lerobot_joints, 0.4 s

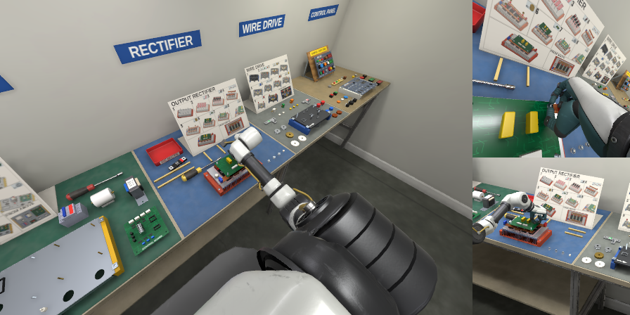R joints 11 27 92 7 -65 30, 506 -444 80, 8 -4 -100, 89 -46 9, 1, tips 17 34 106, 20 56 108, 6 44 69, -10 40 61, -21 39 55. Torso joints 447. Base. Head -39 48. Camera 51 -53 698, 52 -42 -74, -63 -77 0
{"j1.pos": 10.8, "j2.pos": 27.2, "j3.pos": 91.8, "j4.pos": 7.0, "j5.pos": -65.3, "j6.pos": 30.3, "grip.pos": 1, "thumb_x.pos": 17.2, "thumb_y.pos": 34.2, "thumb_z.pos": 106.1, "index_x.pos": 20.0, "index_y.pos": 56.4, "index_z.pos": 107.7, "middle_x.pos": 6.2, "middle_y.pos": 43.8, "middle_z.pos": 68.6, "ring_x.pos": -9.6, "ring_y.pos": 40.4, "ring_z.pos": 60.6, "little_x.pos": -21.0, "little_y.pos": 39.2, "little_z.pos": 54.9, "t1.pos": 447.4, "forward.pos": 0.0, "left.pos": 0.0, "turn_left.pos": 0.0, "pan.pos": -39.3, "tilt.pos": 48.0}

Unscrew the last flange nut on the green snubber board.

{"j1.pos": 12.7, "j2.pos": 39.6, "j3.pos": 86.7, "j4.pos": 51.2, "j5.pos": -60.3, "j6.pos": -18.0, "grip.pos": 0, "thumb_x.pos": 18.7, "thumb_y.pos": 46.9, "thumb_z.pos": 99.9, "index_x.pos": 21.1, "index_y.pos": 44.4, "index_z.pos": 100.7, "middle_x.pos": 6.3, "middle_y.pos": 43.8, "middle_z.pos": 64.7, "ring_x.pos": -10.1, "ring_y.pos": 41.3, "ring_z.pos": 56.6, "little_x.pos": -21.0, "little_y.pos": 40.2, "little_z.pos": 52.9, "t1.pos": 447.3, "forward.pos": 0.0, "left.pos": 0.0, "turn_left.pos": 0.0, "pan.pos": -39.2, "tilt.pos": 48.0}
